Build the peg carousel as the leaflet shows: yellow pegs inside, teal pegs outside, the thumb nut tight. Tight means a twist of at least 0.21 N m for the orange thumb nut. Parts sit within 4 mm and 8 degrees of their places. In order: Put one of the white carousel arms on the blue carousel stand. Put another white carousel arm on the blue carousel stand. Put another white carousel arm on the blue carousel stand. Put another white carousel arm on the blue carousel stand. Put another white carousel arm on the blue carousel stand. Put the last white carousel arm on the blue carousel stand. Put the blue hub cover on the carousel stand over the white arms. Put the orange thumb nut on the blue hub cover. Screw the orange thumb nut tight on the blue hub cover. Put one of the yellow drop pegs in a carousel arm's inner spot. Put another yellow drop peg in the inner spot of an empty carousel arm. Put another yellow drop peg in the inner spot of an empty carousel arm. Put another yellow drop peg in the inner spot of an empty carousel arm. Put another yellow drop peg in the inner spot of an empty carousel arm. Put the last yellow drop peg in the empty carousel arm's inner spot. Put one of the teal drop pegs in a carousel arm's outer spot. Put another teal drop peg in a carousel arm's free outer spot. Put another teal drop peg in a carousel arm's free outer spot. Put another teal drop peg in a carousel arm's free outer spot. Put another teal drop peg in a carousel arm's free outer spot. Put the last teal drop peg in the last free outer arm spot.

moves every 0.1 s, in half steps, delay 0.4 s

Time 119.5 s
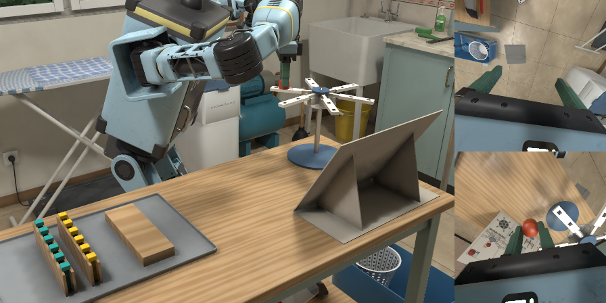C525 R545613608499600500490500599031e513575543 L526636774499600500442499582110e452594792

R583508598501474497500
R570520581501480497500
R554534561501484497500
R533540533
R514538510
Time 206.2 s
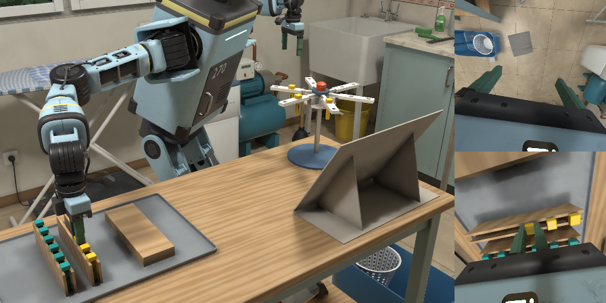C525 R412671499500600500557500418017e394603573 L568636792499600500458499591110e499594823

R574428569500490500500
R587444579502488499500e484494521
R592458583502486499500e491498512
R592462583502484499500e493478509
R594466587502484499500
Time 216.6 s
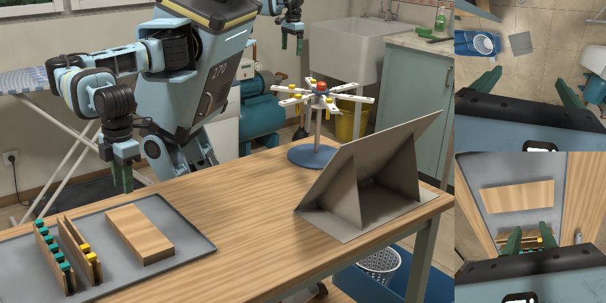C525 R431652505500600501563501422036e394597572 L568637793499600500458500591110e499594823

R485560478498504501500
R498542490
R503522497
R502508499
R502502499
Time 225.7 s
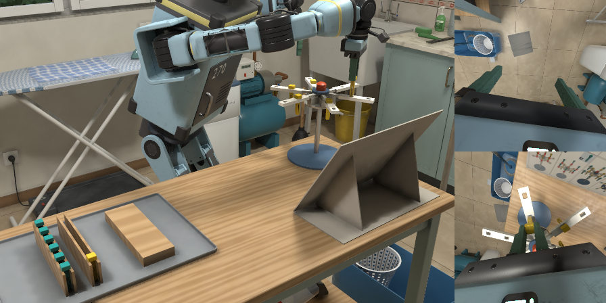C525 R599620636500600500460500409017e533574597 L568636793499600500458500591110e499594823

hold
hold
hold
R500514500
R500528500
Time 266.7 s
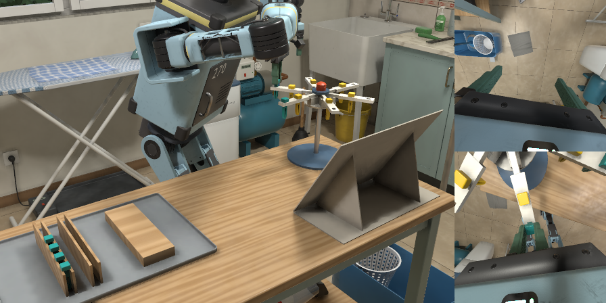C525 R540632662500600500460500408017e528576586 L568636793499600500458500591110e498594823

hold
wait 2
R499476496
R495452487500498500500
R483448455500496500500
R471460421500494500500
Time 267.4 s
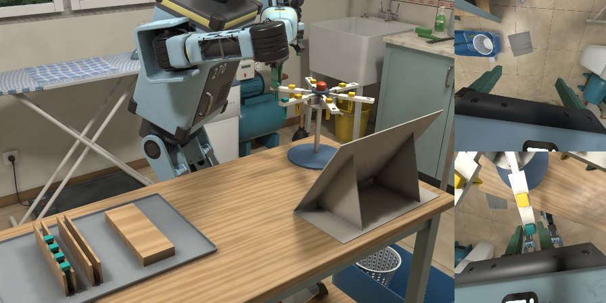C525 R540634662500600500460500408029e528577586 L568637793499600500458499591110e498594823

R461474395500490500500e424496409
R456488386500488500500e409508403
R455496382498488501500e397518404
R455500382498488501500
R454502381498486501500
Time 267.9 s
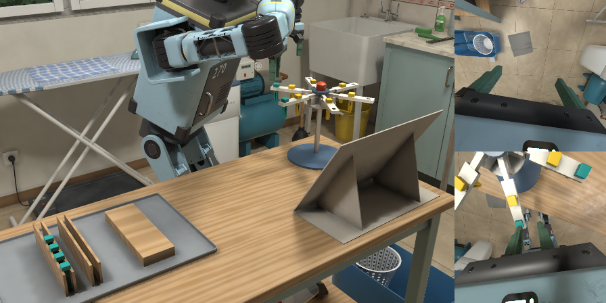C525 R536623650500600500463500407029e516573572 L568637793499600500458500591110e498594823

R454502381498486501500
R456500380498484501500
R454502381498484501500
R449504384498484501500
R443506387498482501504
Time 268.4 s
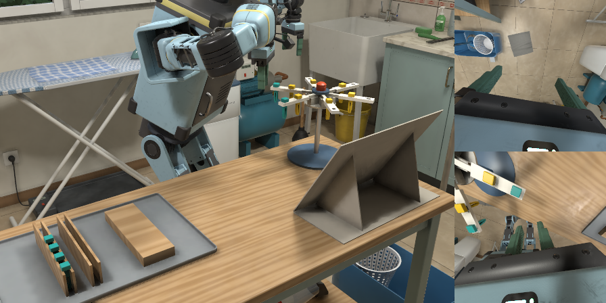C525 R523622616501600500476500403029e485581549 L568637793499600500458500591110e498594823

R436508389498482501500
R428514396498482501500
R420518404498482501497
R412522411498482501500
R406524419498482501500e372518558
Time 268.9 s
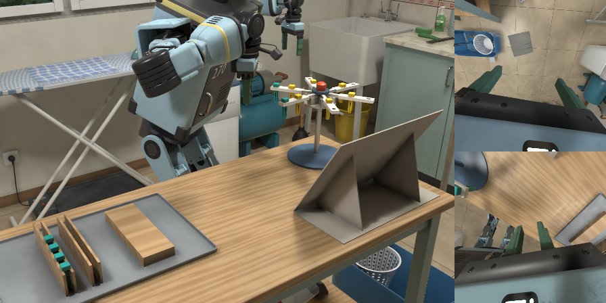C525 R510623588500600501490501400033e445589544 L568637793499600500458500591110e498594823

R402526425498480501500
R400528430498480501500
R397530429499480503500
R398530431498480501504
R399528433498482501500e437494572
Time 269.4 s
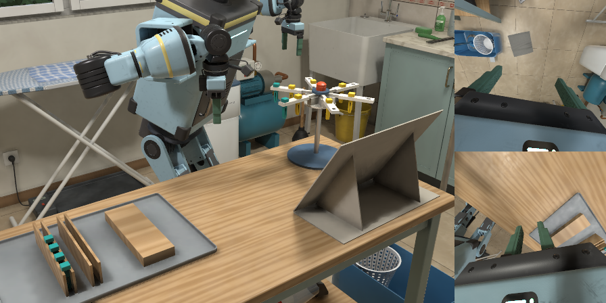C525 R485629562501600501509500400030e410594558 L568636793499600500458500591110e498594823

R398528431498482501497
R400528430498482501500
R398528431498482501500e472504545
R398528431499482503500e480506533
R400530430498482501500e486506524
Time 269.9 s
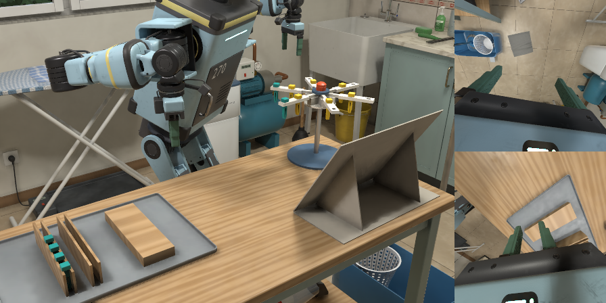C525 R458637543500600500526500403031e389594578 L568637793499600500458500591110e498594823

R400530430500484500500e493504511
R400528430498484501504e499504503
R402528431499484503500e505504492
R402530431499486503500e509506484
R402534431498488501497e513508478
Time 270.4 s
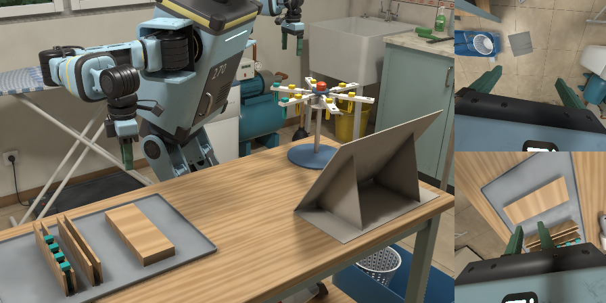C525 R430645524501600501541500409031e384595587 L568636793499600500458500591110e498594823

R408546434500488500500e521512469
R418558439500488500500e527516463
R440566452498490501500e526520465
R463570469e522524473
R487556483498496501500
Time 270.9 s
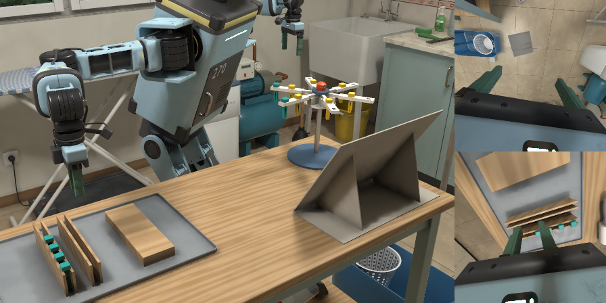C525 R403655507500600501552501415032e387597582 L568637793499600500458500591110e499594823

R500540494
R503522497
hold
R502502499
hold
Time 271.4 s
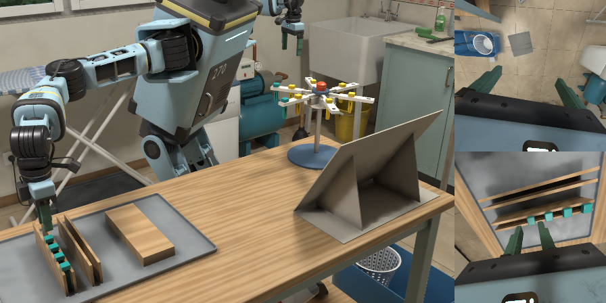C525 R394669499500600500557500418032e392602576 L568636792499600500458500591110e498594823

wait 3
R502508499
R501516497500498500500
R499520498
R500520500
R500516500
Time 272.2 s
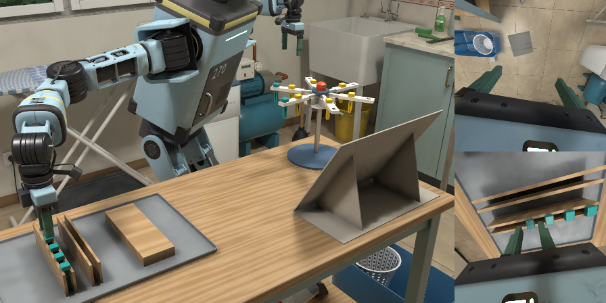C525 R394672499500600500557500418032e392602575 L568637793499600500458500591110e498594823

R500514500501500502478
R500508500
R500504500500500500500
hold
hold
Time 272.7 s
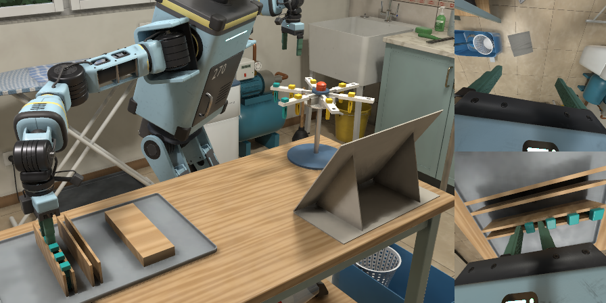C525 R394676499500600500557500418032e393604574 L568637793499600500458499591110e499594823

hold
hold
R500474500
R500444500e491484510
R503412503500498500500e487474511
R512396509e485466516
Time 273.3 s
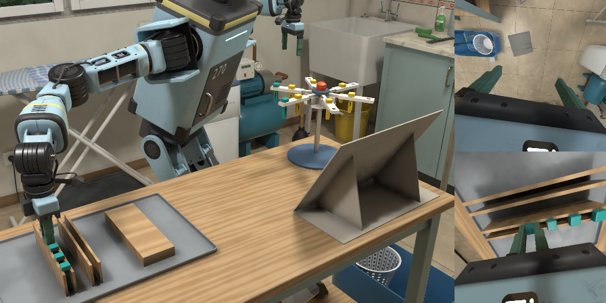C525 R394677499500600500557500418017e393604574 L568637793499600500458499591110e498594823

R542398523500494500500e480466527
R575416541500490500500e478474532
R597438554502486499500e481484528
R607456561502486499500e486490520
R613468565502484499500e492494514
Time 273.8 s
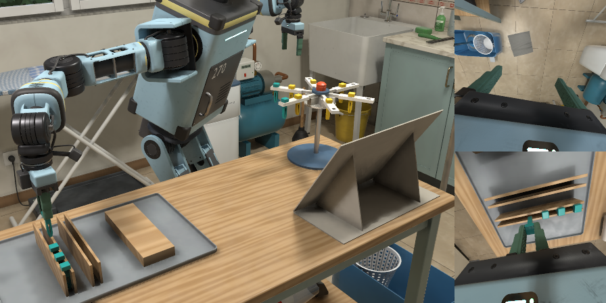C525 R398655501500600499559500419017e389597579 L568637793499600500458499591110e499594823

R616474566502484499500e498496505
R616476566501482497500e504498494
R616476566501482497500e509498484
R614478567502480499500e518498472
R616476566502480499500e528498460
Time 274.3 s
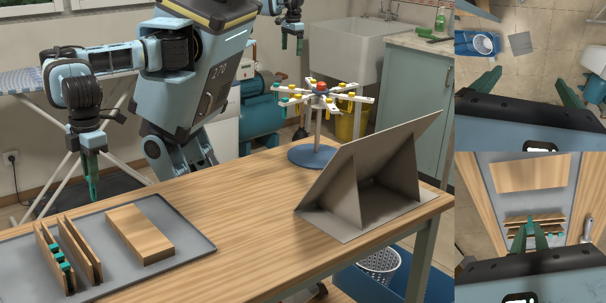C525 R425643517499600499569500428017e386594584 L568637793499600500458499591110e499594823

R616478566504480499500e537498450
R618476565501478497500e547500442
R616476566501478497500e558500436
R616476566502478499500
R616476566502478499500
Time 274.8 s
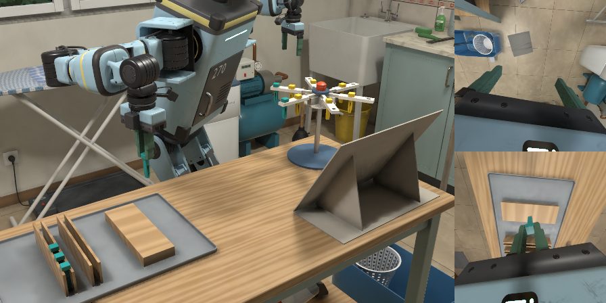C525 R455636535499600500581500442017e391593576 L568637793499600500458499591110e499593823

R616476566502476499500
R614476567502478499500
R611476566502478499500
R614474567501478497500
R611474566501478497500
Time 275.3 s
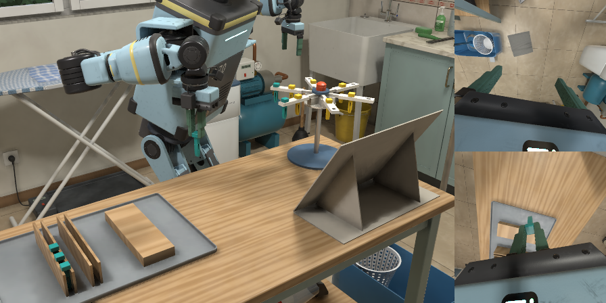C525 R489629554499600500592500462017e411592557 L568636793499600500458499591110e499594823

R611476566500478500500e640488470
R611476566500480500500
R613474565500480500500
R613476565502480499500e636480512
R613476565501482497500e626466524
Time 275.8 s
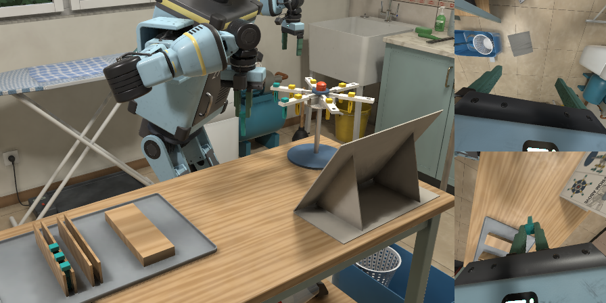C525 R516623571500600500598500480017e447590544 L568636793499600500458499591110e499594823

R611474566501484497500e616450536
R611474566499484498500e611448547
R613474565499484498500e610462556
R611480564499486498500e606476563
R607484561501488497500e598482569
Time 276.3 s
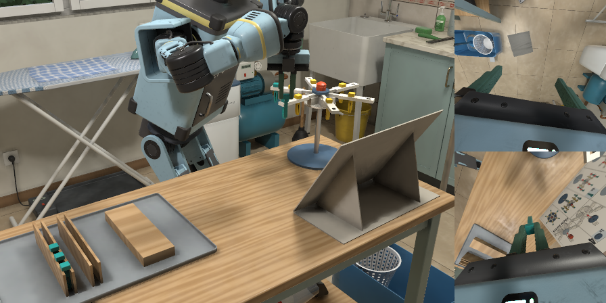C525 R546616588499600500600501496017e483582548 L568636792499600500458499591110e499594823

R593500551501490497500e578494561
R570522540499492498500e558506549
R539532520
R512536504
R501526496
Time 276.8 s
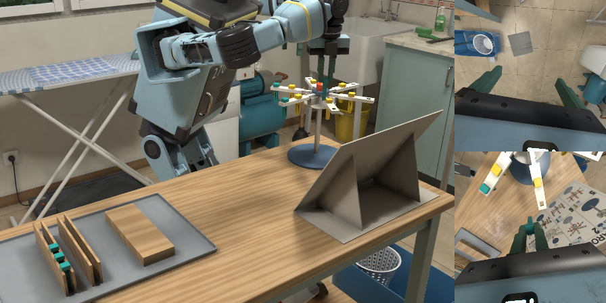C525 R576612606499600500600501509017e511575565 L568637793499600500458499591110e499594823

R499510496
hold
hold
hold
hold
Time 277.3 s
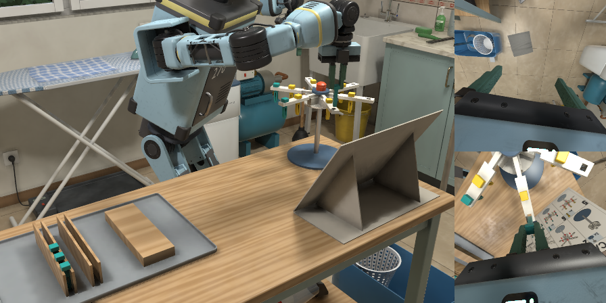C525 R580618608500600500599500510017e514578568 L568636792499600500458499591110e499593823

hold
R498502501
R497504503
R499506503
R500506500
R500510500
R500512500
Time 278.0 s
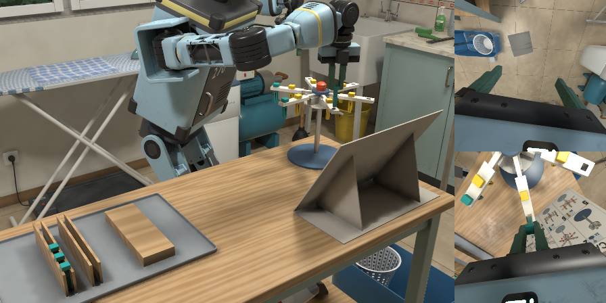C525 R579618608500600500599500510017e514578568 L568637793499600500458500591110e498593823

R500508500
hold
hold
R500516500
R500530500
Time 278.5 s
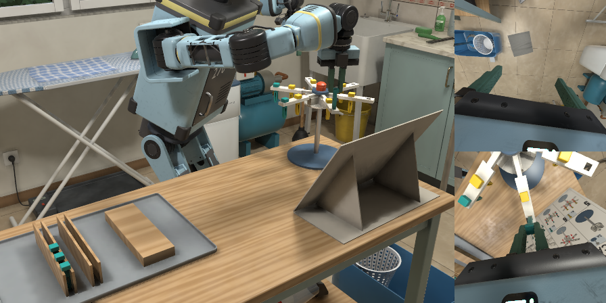C525 R579621608500600500599500510017e514580568 L568637793499600500458499591110e498593823

R500540500
R500540500
R500538500
R499530498
R500520500
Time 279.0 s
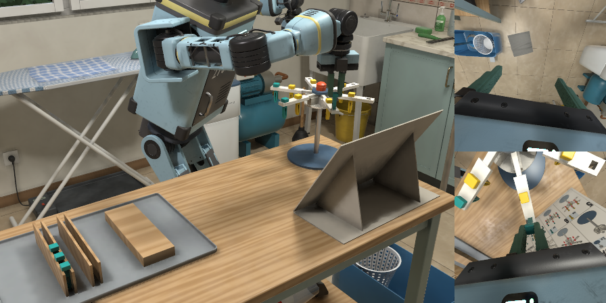C525 R579626608500600500599500510017e514582567 L568637793499600500458499591110e498593823

R500512500500500500515
R500506500500500500512
hold
hold
hold
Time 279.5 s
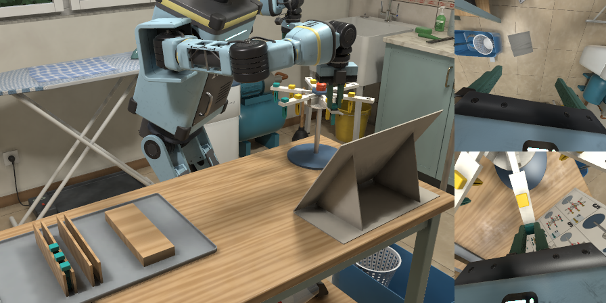C525 R579633608500600500599500510022e514586566 L568636793499600500458499591110e498593823

hold
R492478495
R480458486500502500500
R450460467500506500500
R419476447501508502500
R399490433500512500500e404496435
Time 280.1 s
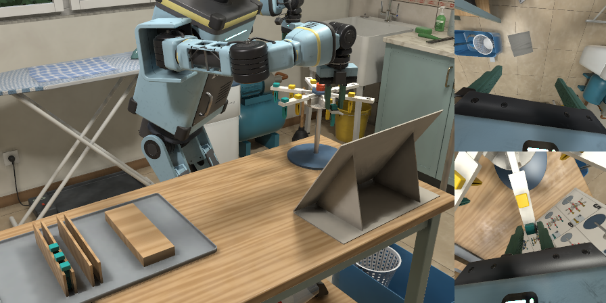C525 R578630607500600500599500510029e513585566 L568637793499600500458499591110e498593823

R391498429500514500500e389500436
R388504428501514502500e381508443
R388506428501516502500e376512454
R388512428501518502500e370512465
R388516428501518502500e368516476
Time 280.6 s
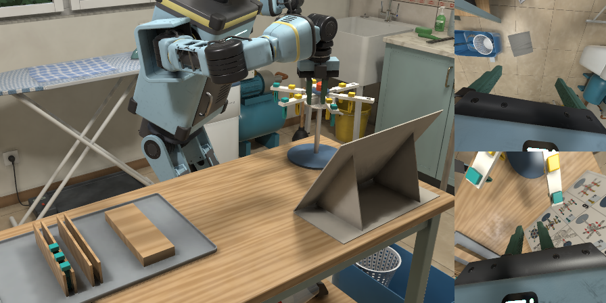C525 R555626592501600500600499500029e493583552 L568637792499600500458500591110e498594823

R391518429501518502500
R391522429499520503500
R391522429498522501500
R391522429500522500504
R391522429500522500500
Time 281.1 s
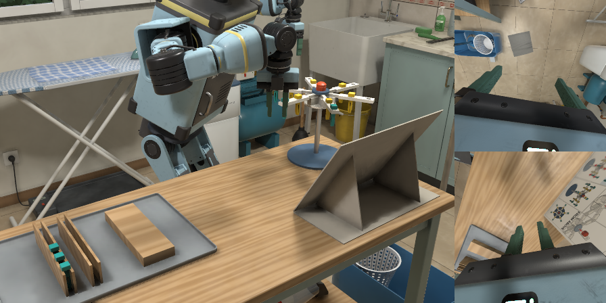C525 R528629574500600501599500486029e458587544 L568637793499600500458500591110e498593823

R391522429499522503497
R391522429499522503500e391516551
R390522427498522501500e400518558
R391522429500522500500e411516560
R391522429501522502500e425510557
